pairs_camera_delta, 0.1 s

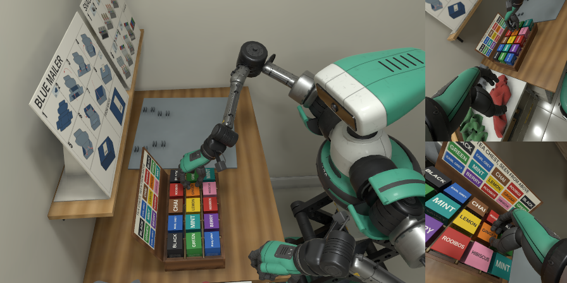R -66 140 1195, 1 73 68, -100 4 -3, 13, tips 15 33 124, 24 61 125, 6 61 125, -10 40 66, -22 39 60. L 144 298 831, 1 74 68, 85 35 -39, 60, tips 15 -9 125, 24 -84 126, 6 -84 125, -10 -40 66, -21 -39 59. Base. Camera 1026, -1 -74 -68

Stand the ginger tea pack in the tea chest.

R: position x=+0 y=+0 z=-1 grip=-11 thumb thumb_x=+1 thumb_y=+8 thumb_z=-2 index index_x=-1 index_y=-5 index_z=-1 middle middle_x=+0 middle_y=-5 middle_z=-2 ring ring_x=+0 ring_y=+0 ring_z=-3 little little_x=+1 little_y=+0 little_z=-2 | L: position x=+0 y=+0 z=+0 grip=+1 thumb thumb_x=+0 thumb_y=+0 thumb_z=+0 index index_x=+0 index_y=+0 index_z=+0 middle middle_x=+0 middle_y=+1 middle_z=+0 ring ring_x=+0 ring_y=+0 ring_z=-1 little little_x=+0 little_y=+0 little_z=+0 | base forward=+0 left=+0 turn_left=+0.0
